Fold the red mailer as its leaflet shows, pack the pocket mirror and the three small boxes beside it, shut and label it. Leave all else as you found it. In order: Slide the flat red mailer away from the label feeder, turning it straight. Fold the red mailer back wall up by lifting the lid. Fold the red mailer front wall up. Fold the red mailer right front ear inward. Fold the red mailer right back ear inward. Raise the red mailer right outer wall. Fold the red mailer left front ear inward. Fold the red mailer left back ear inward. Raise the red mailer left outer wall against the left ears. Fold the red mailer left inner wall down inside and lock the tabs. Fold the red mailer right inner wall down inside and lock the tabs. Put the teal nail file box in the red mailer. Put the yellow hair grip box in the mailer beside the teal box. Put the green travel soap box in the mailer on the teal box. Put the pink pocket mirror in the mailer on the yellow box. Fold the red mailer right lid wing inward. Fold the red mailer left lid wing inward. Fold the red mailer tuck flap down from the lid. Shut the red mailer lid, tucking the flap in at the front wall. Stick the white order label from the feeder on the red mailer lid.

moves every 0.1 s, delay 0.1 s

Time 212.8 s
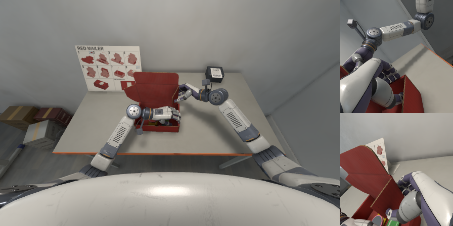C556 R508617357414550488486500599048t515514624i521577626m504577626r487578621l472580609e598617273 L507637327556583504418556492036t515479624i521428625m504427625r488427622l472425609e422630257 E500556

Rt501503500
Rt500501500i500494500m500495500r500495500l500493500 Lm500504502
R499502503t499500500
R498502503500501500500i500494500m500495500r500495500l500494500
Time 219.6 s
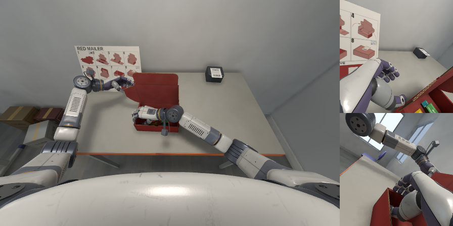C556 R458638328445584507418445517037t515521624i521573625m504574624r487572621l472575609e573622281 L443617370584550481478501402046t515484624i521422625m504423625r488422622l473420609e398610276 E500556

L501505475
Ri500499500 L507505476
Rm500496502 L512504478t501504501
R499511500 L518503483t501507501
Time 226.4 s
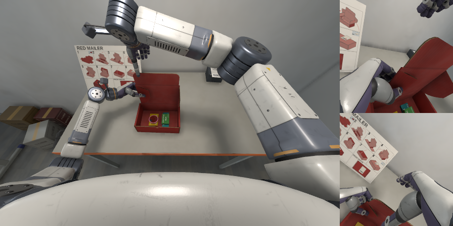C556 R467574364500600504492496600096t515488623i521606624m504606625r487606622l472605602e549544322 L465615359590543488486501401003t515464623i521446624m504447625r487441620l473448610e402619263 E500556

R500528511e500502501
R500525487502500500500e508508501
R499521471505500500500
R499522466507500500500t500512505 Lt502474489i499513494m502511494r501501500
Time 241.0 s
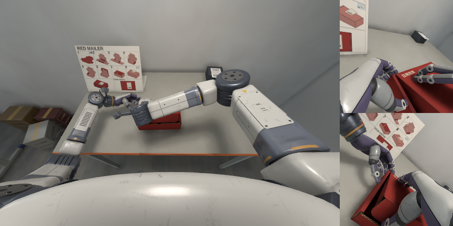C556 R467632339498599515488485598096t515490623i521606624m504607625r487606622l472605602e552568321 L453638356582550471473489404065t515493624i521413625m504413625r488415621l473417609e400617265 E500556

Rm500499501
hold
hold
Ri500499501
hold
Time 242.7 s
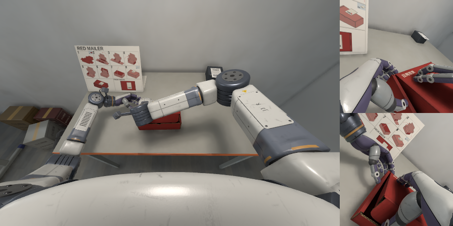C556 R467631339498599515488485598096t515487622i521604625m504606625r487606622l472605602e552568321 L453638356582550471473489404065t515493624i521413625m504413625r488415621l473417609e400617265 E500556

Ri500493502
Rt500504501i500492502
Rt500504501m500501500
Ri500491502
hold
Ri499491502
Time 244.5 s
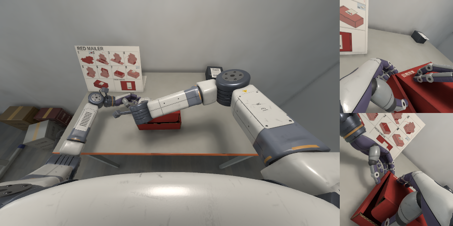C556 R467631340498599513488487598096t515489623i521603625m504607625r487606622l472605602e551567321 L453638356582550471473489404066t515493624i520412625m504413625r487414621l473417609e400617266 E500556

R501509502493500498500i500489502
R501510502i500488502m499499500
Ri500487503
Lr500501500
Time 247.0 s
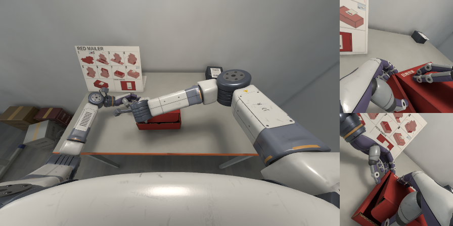C556 R467631340498599511488489599096t515489622i521605625m504607625r487606622l472605602e552568321 L453638356582550472473489404067t514493624i520411625m504412625r487414621l473417609e400617266 E500556

hold
Rm500496501
hold
hold
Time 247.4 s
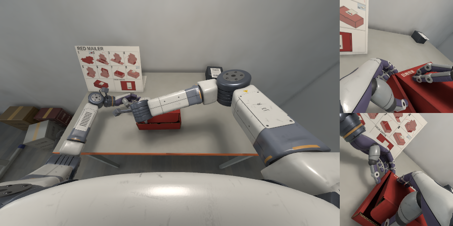C556 R467631340498599510488489599096t515488622i521605624m505607625r487606622l472605602e552568321 L453638356582550472473489404067t514493624i520411625m504412625r487414621l473417609e400617266 E500556

Ri502494502
Rm499495502
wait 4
Ri501494502m500494501
hold
hold
hold
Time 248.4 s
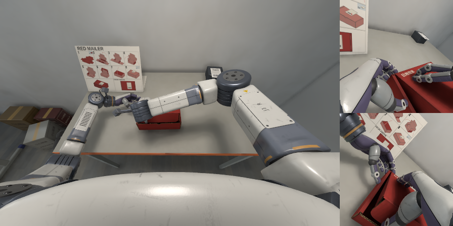C556 R467631340498599510488489599096t515489623i521605624m504607625r487606622l472605602e552568321 L453638356582550472473489404067t514493624i520411625m504412625r487414621l473417609e400617266 E500556

hold
Rm500494501
Rm500493501
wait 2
R500511501
R501512501494500498500
R501514501i502495502e499501500
R501515500493500498500
R501514500
R501515500492500498500m500492503
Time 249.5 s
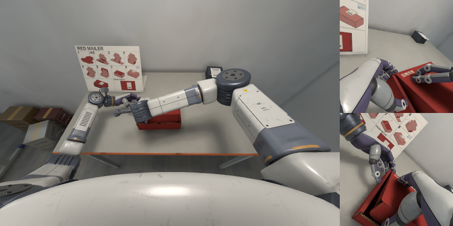C556 R467632340498599511488489599096t515489623i521606624m504608624r487606622l472605602e551567321 L453637357582550472474489404067t514493624i520411625m504412625r487414621l473417609e400617266 E500556

hold
Rm500491503
Rm500490503
R501513502492500499500m500489503 Lt501500500
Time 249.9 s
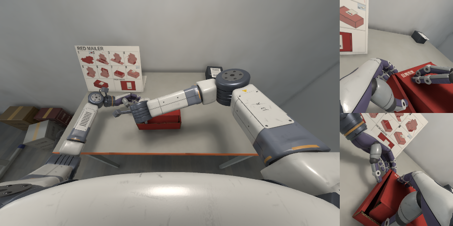C556 R467632340498599511488489599096t515489623i521606624m504609625r487606622l472605602e551567321 L453637357582550472474489404067t514493624i520411625m504412625r487414621l473417609e400617266 E500556

hold
Ri502493502m500488503
hold
Rm500487503
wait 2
Rm500486503
hold
Ri501493503
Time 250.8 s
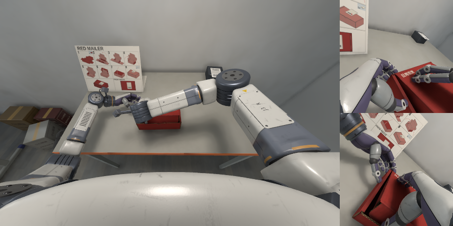C556 R467632340498599511488489599096t515488622i521606624m504608625r487606622l472605602e551567321 L453637357582550472474489404067t514493624i520411625m504411625r487414621l473417609e400617266 E500556

Rm500485503
hold
hold
Ri501494502m500484503
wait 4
Ri501495502m501483503
hold
Rm501483502
Rm501482502
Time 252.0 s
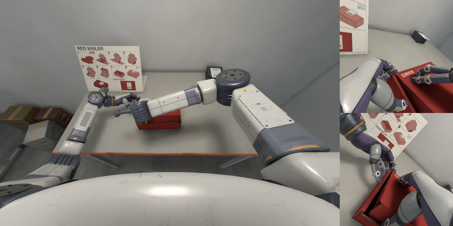C556 R467632340498599511488489599096t515488622i521605624m504608625r487606622l472605602e551567321 L453637357582550472474489404067t514493624i520411625m504411625r487414621l473417609e400617266 E500556

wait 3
Rm501481503
hold
hold
Rm501480502
Ri502495502
hold
Rm501479502
Ri501495502
hold
hold
Rm501478503
Rm501478503
Rm501478502
hold
Rm501477502
Ri501495502
R501513500t499509503i500492502m500482501r500493500l500495503
R501509498494500499500t500508502i500488501m500484500r500488500l500491505 L501501501499500500500
R501505496497499499500t500509502i500487501m500486500r500488500l500491504 L501501501499499500500
R501501493498499499500t500509503i500488501m500486501r500488500l500490504 L502501501500498500500
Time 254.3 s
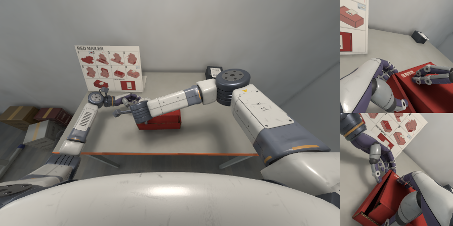C556 R467632340498599511488488599096t515485622i521605625m504607625r487600622l472600605e551567321 L453637356582550472474489404067t514493624i520411625m504412625r487414621l473417609e400617266 E500556

R501497491499498500500i500484501m500486501r500487500l500492503
R500495489500497500500i500483501m500486501r500488500l500491502 L501500501
R500494488500497500500t500504501i500485501m500487500r500495500 Li500499500m500499500r500497500l500493500
R499492483t500501500i500492500m500488500r500496500 Ll500495500
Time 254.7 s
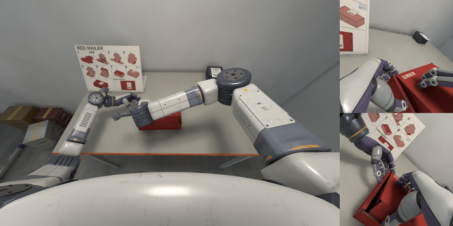C556 R467630337498599514486485598091t515490624i521595625m504597625r487589621l472590609e552566321 L454637356582550473475489404066t515495624i521414625m504414625r487415621l473417609e400618264 E500556

R499489477497498499500i500494500m500495500e498493501
R499488473496499499500i500496500m500495500 Ll500499500
R500490474495499499500t500509502i500495501m501498500
R500497481495500499500t500526502i500488499m501494499
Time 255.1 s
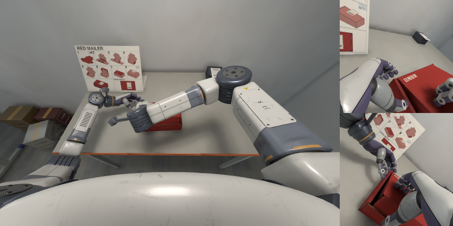C556 R467626328498599513483487598078t515492624i521584625m503586625r487583621l472585609e551565321 L454637356582550473475489404066t515494624i521413625m504413625r487412621l473412609e400618265 E500556

R500504488495500499500t501541499i500480497m501490498 L499499501t500498500
R499511494495500499500t502539495i500479496m500490498 L497493504
R499514497496500499500t502528493m500491499 L493485506
R500516499496500500500t499485500i500512503m500502502r500496500l500496500 L486477504t500501500
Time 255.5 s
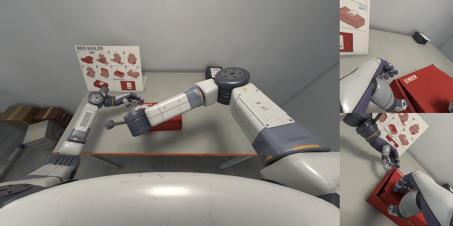C556 R467626322499600506483494598027t516530624i521567623m504577623r487583621l472585609e550566320 L453637357582550473475489404065t515493624i521413625m504413625r487412621l472411609e400617265 E500556

R500515500497500500500t498473502i500523503m500508502r501500500l501500500e501506499 L479473501t500501500
R500514502497500499500i500525502r500501500l500501500e500505499 L477474499
R499513502497500499500i500517499r500502500e499504499 L480478498
R500512502t500496500i500503500m500503500 L488488498
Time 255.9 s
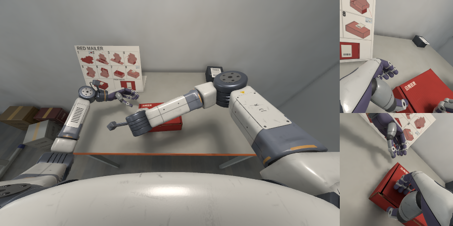C556 R467632322500600502483498599052t515515624i521584625m504580625r488582621l473584609e550569320 L446626358582550473476489404065t515493624i521413625m504413625r487412621l472411609e395613266 E500556

R500509501i500495500
Ri500492501m499503501
Ri500492500
Ri500491500m499504501
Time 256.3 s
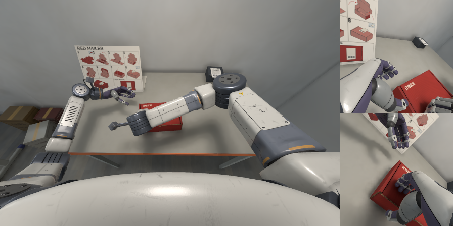C556 R466635323500600501483499599059t515511624i521589625m504581624r487583621l472585609e550570320 L443623357582550473475489404065t515493624i521413625m504413625r487412621l472411609e393612266 E500556

Ri500490500
Rt500502500i500493500m500502501r500499500l500499500 Lt500498500i500502500m500501500r500502500
R501499499t500512500i500486500m500489501r500488500l500488500 L502500499501502503500t500496500r500503500l500503500
R501491499t500512500 L504498497502505507500t500489500i500505500m500503500
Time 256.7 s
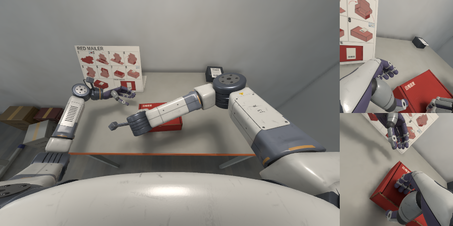C556 R466635323499600501483499599057t515511624i521585625m504581625r487582621l472584609e550570320 L443623357582550473475489404065t515493624i521414625m504413625r487413621l472411609e394612266 E500556

R506483503500500500500t500511500i500488500m500488500r500488500l500489500 L507497495504508511500t500495500i500503500m500502500
R516478508503501500500t500503500i500496500m500494499r500495500 L509496492505510513500t500502500i501500500
R529480514506502500500t500502500i500496500r500497500e527483504 L510495491506511514500
R539484520508502500500t500503500m500499500e537482503 L510495491506511515500
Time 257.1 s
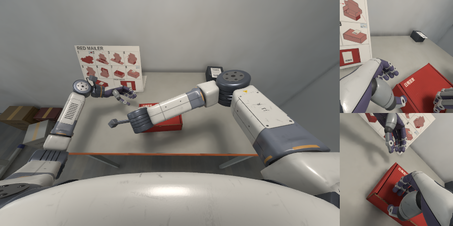C556 R469629324500600502483498599031t515523624i521569625m504569625r487569621l472571609e553567320 L446623355572561468468489406055t515487624i521417625m504415625r487415621l473414609e392610268 E500556

R545487524510502500500t500503499m500499500e542485500 L510496491506511515500i500499500
R547488525511503500500t501512497i500495499m500497499e544488497 L510497491506511515500
R548488524511503501500t500503500i500499500m500499500e545487494 L510496491506511515500
R547488523510503501500t501508499i500497500m500498500e547485492 L510497491506511515500
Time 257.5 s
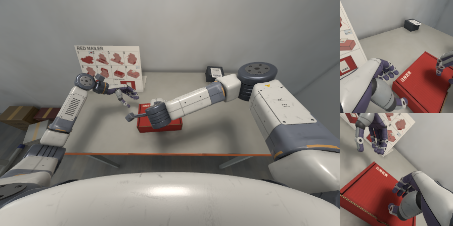C556 R486623333500599515487485598023t515528623i521566625m504567625r487568621l472570610e569561321 L449622351552577464456489411060t515491624i521416625m504415625r487415621l473414609e390606271 E500556

R547489524510502500500t499495502i500502501m500502501e545486489 L510497491506511514500
R547488524510502500500 L511496491506511514500
R547490525510503500500 L511497490506511515500
R546492526511503500500i500501500e541495481 L511497490506511515500
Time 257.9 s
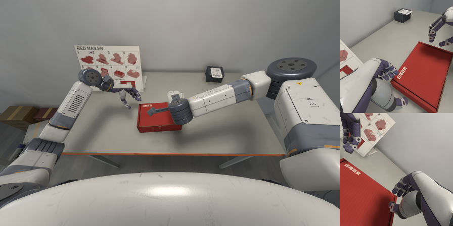C556 R503619342500596528490472596020t515531624i521565625m504566625r487568621l472570610e588556316 L451621348533588465446487417060t515491624i521416625m504415625r487415621l473414609e389602275 E500556

R545497528511503500500t500499500e537494481 L510497490506511515500
R544501530510503500500e534497480 L510498490505511514500
R544502532510503500500e532500479 L511498490505511515500
R544502532511502500500e528502479 L511497490506511515500
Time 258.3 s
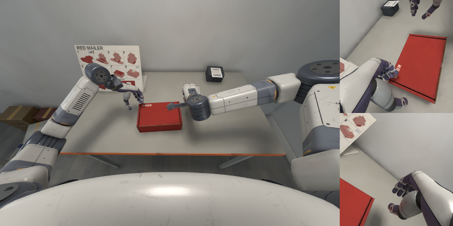C556 R524615355501590543494457590026t515527625i521567625m504567625r487568621l472570610e603553309 L455620343505595470436480425060t515491624i521416625m504415625r487415621l473414609e390599280 E500556

R544503532511502501500e525506479 L509498491505509512500
R544503532511503501500e523506480 L505499494503506507500
R543503532511503501500e519506482 L502500498501503503500
R543503531511503500500e516506484
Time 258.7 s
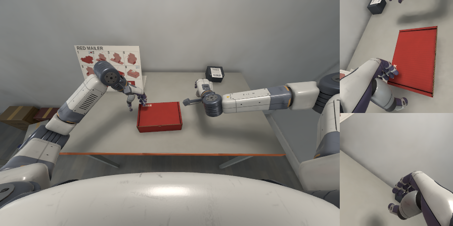C556 R542616369502583556497444583026t515527625i521567625m504567625r487568621l472570610e614555300 L458619340486596477431474432060t515491624i521416625m504415625r487415621l473414609e392598284 E500556

R544503532510503500500e513506486
R544504532510503500500e510506489 L501500500500500500500
R543502532511502501500e507509491
R543503532511502501500e505510493
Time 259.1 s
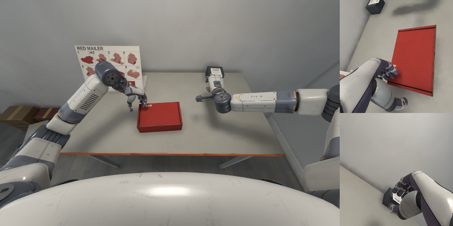C556 R560618382504574567501433574026t515527625i521567625m504567625r487568621l472570610e620558295 L458619340485596477431473433060t515491624i521416625m504415625r487415621l473414609e392598285 E500556

R544503532511503500500e502510496
R544503532511503500500e499510499
R540503530510503500500e496511502
R535502526509502501500e494511505
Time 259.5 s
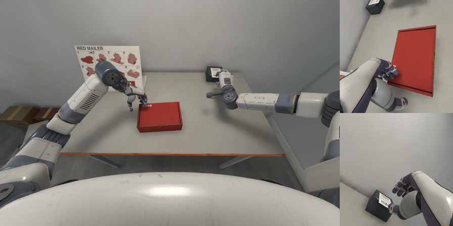C556 R577618396506563577503422563026t515527625i521567625m504567625r487568621l472570610e621562293 L458619340485596478431473433060t515491624i521416625m504415625r487415621l473414609e393598285 E500556

R525501518506502500500
R511501508503501500500
hold
hold
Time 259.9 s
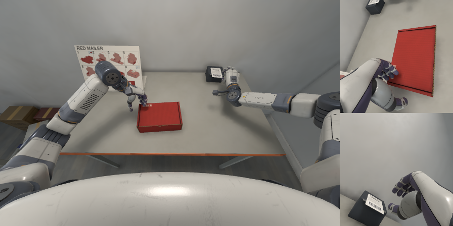C556 R588619404508556582505417556026t515527625i521567625m504567625r487568621l472570610e619564294 L458619340485596477431473433060t515491624i521416625m504415625r487415621l473414609e392598285 E500556

hold
R500500500 L500500500
hold
R500499500e503503498 Le500503503
Re505506497 Le500507505
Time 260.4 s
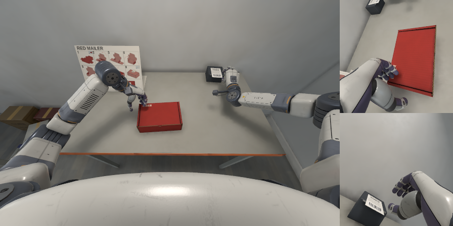C556 R588618404508556583505417556026t515527625i521567625m504567625r487568621l472570610e619564294 L458619340485596477431473433060t515491624i521416625m504415625r487415621l473414609e393598285 E500556

Re506508496 L500499500e501511507
Re506508496 Le502511508
Re506509495 Le502512508
Re506510495 Le502512508
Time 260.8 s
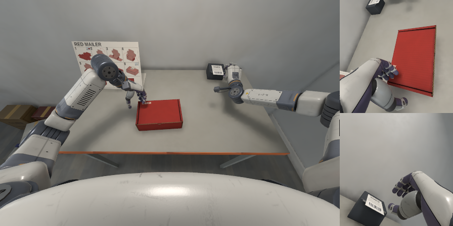C556 R588611404508556583505417556026t515527625i521567625m504567625r487568621l472570610e621560293 L458612340485596478431473433060t515491624i521416625m504415625r487415621l473414609e393594287 E500556

R500500500e505509496 L500500500e502511508
Re504508497 Le501509507
L500501500
hold
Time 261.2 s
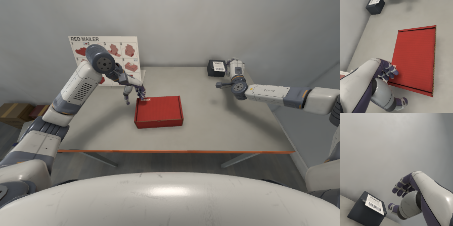C556 R588604404508556583505417556026t515527625i521567625m504567625r487568621l472570610e623557291 L458605340485596478431473433060t515491624i521416625m504415625r487415621l473414609e393592290 E500556

hold
hold
hold
R501516507504500500500t500501500r500497500l500496500
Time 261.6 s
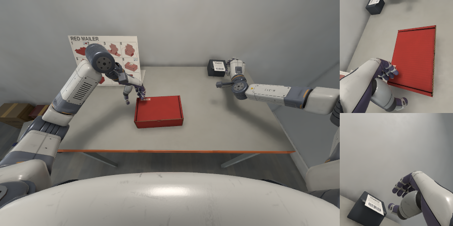C556 R588604404508556583505417556026t515527625i521567625m504567625r487568621l472570610e623557291 L458605340485596478431473433060t515491624i521416625m504415625r487415621l473414609e393592290 E500556

R502530514508500499500t501506499i500498500m500498500
R502543520511500499500t500503500i500497500m500497500
R502542523512500499500t500504499m500498499
R501536525508500499500t500499500i501500500m500499500
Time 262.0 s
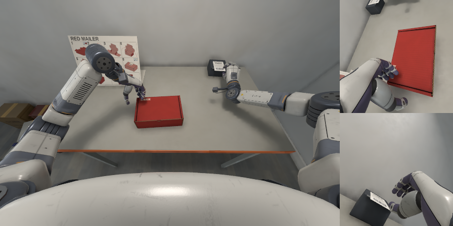C556 R589616410508546588504411546020t515530624i521565625m504565625r487565621l472567610e617566296 L458605340485596477431473433060t515491624i521416625m504415625r487415621l473414609e393592290 E500556

R502522527504500499500i500499500m500499500e466523521
R502509526i500499500
R502503522i500499500
R503501518
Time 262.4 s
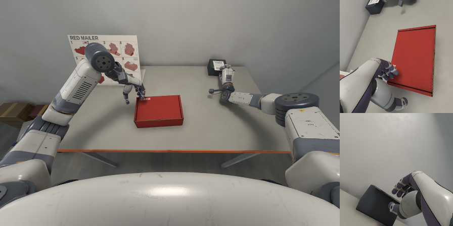C556 R589623421508541591503409541020t515529624i521564625m504564625r487565621l472567610e603576304 L458604340485596477431473433060t515491624i521416625m504415625r487415621l473414609e394592291 E500556

R502501515i500501500 L500500500
R501500509
hold
hold
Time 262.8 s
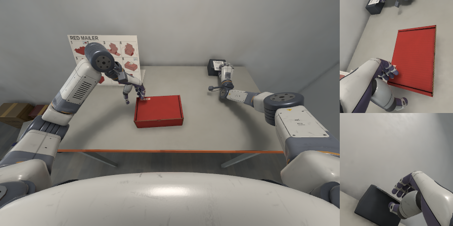C556 R590623426508541591503409541020t515529624i521564625m504564625r487565621l472567610e597579307 L458604340485596477431473433060t515491624i521416625m504415625r487415621l473414609e394592291 E500556

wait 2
Rt504502501i500498500
Rt504505500i501495499
Rt504505500
Rt502507499i500495499
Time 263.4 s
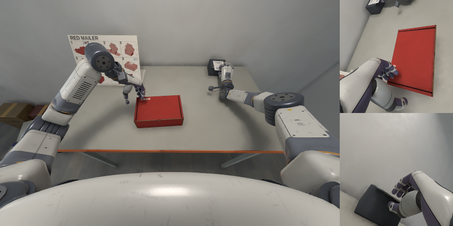C556 R590623426508541591503409541019t517530625i521564625m504564625r487565621l472567610e597579307 L458604340485596477431473433060t515491624i521416625m504415625r487415621l473414609e393592291 E500556

Rt501507499i500495498
Rt501507498i499495498
Rt501507498i500495498
Rt501507498i499495498
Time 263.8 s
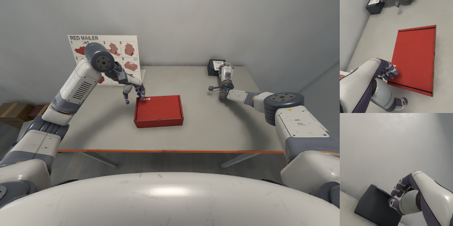C556 R590623426508541591503409541006t520539623i522556623m504564625r487565621l472567610e597579307 L458604340485596477431473433060t515491624i521416625m504415625r487415621l473414609e393592291 E500556

hold
Rt501505499
Rt501505499
Rt501506499
Rt501507498
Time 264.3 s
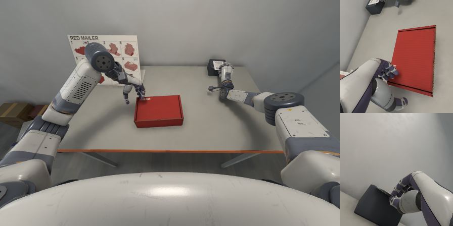C556 R590623426508541591503409541003t520542623i521556623m504564625r487565621l472567610e597579307 L458604340485596477431473433060t515491624i521416625m504415625r487415621l473414609e393592291 E500556

R500499500t502509497
R500498498t502509496
R500495495t502510496
R499492492
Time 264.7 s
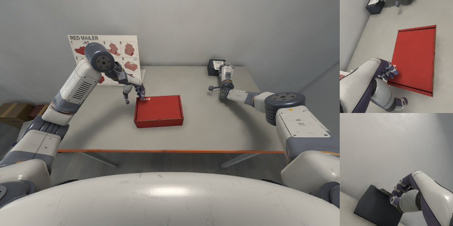C556 R590623425508541591503409541001t521544623i521557623m504564625r487565621l472567610e597579307 L458604340485596477431473433060t515491624i521416625m504415625r487415621l473414609e393592291 E500556

R498487486
R499484483t501502499
R499481481t502502499
R498478478e527479485
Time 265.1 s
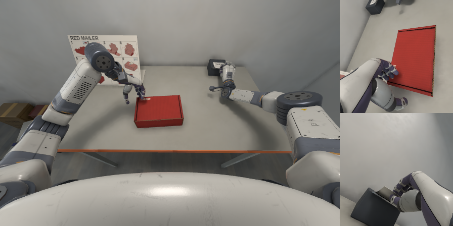C556 R589618421509541591503409541000t521546622i521557623m504564625r487565621l472567610e605574304 L458604340485596478431473433060t515491624i521416625m504415625r487415621l473414609e393592291 E500556

R497471477e527476484
R498463478e526474483
R498460481e524476482
R499463484e520479483
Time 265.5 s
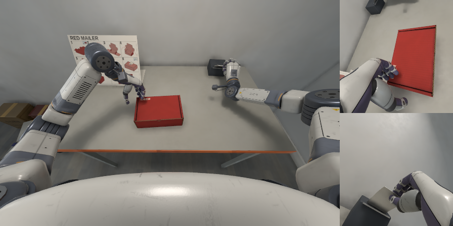C556 R589609413509541591503409541000t522545623i521557623m504564625r487565621l472567610e616565297 L458604340485596477431473433060t515491624i521416625m504415625r487415621l473414609e393592291 E500556

R499474490
R499487496
hold
hold
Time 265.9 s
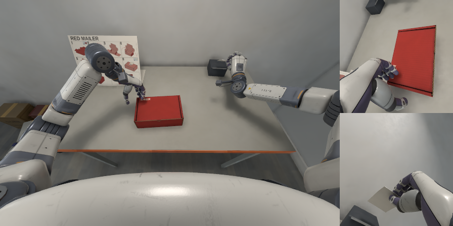C556 R588596407509541591503409541000t522545623i521557623m504564625r487565621l472567610e621559292 L458605340485596478431473433060t515491624i521416625m504415625r487415621l473414609e393592291 E500556

hold
R487499490500499500500 L514502505500500501500
R473498479 L526505510
R461498470500498501500e502499498 L526505510
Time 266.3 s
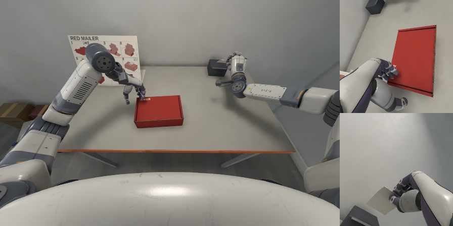C556 R587596406508541591503409541000t522545623i521557623m504564625r487565621l472567610e622559292 L460605341484596477431473433060t515491624i521416625m504415625r487415621l473414609e395592292 E500556

R457498467500498500500e500500500 L516503506
R453496465500497500500e498501502 L507501502500500500500
R452496464500497500500e495503505 L502500501
R453498465500497500500e493503508
